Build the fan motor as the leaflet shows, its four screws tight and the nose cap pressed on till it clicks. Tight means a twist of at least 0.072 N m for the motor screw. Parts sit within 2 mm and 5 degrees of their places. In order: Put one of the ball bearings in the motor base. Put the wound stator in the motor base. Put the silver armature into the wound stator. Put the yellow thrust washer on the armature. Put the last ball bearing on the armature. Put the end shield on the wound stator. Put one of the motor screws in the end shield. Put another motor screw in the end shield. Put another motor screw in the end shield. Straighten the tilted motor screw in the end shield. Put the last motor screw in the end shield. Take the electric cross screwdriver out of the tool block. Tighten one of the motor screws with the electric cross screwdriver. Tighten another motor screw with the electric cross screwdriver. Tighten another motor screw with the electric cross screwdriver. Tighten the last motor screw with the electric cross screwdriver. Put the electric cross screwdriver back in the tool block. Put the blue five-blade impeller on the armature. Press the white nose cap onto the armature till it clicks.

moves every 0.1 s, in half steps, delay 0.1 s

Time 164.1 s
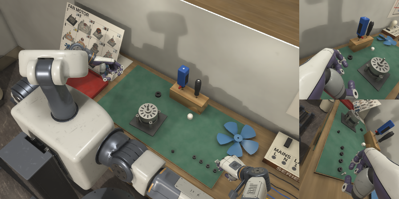C553 R568800380498599517439485578006t517531606i518562607m507543574r490540566l478539559e548711300 L449774491539571441417500445022t516479606i517428608m507457574r490460566l479461560e350768457

R502500498
hold
hold
R497500518
R493502534
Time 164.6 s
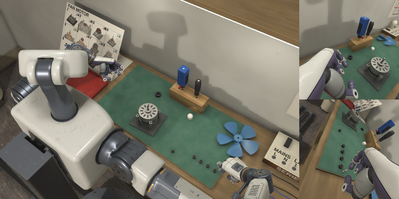C553 R569801379498599516439486578006t517531606i518562607m507543574r490540566l478539559e547712300 L449774491539571441416500445022t516479606i517428608m507457574r490460566l479461560e350768457

R490514545
R492530546
R492538544
R493538540
R494538526
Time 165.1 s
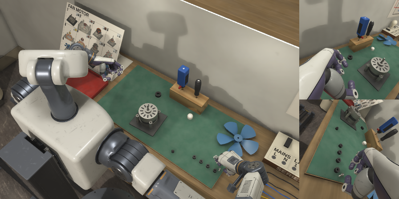C553 R567806389498599516439486578006t517531606i518562607m507543574r490540566l478539559e546727303 L449774491539571441416500445022t516479606i517428608m507457574r490460566l479461560e350768457

R497536510
R500530502
R500524498
R500516500
hold
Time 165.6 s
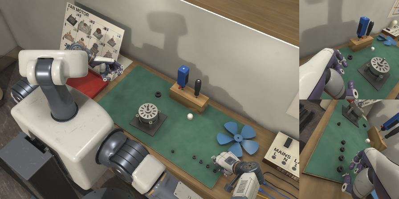C553 R567813392498599517439486578006t517531606i518562607m507543574r490540566l478539559e544735306 L449774491539571441416500445022t516479606i517428608m507457574r490460566l479461560e350768457

R500502500
hold
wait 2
Rt500505500i500496500
hold
R502500500i500496500
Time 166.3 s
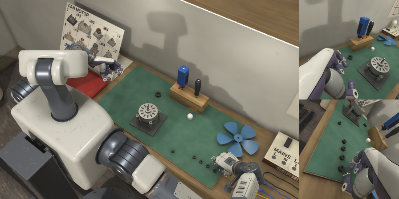C553 R567814392498599517439486578003t517534606i518561607m507543574r490540566l478539559e544736306 L449774491539571441416500445022t516479606i517428608m507457574r490460566l479461560e350768457

Ri500496500
Ri500496500
Rt500496500i500495500
Rt500498500i500499500
Rt500501499i500499499m500500499r500500499
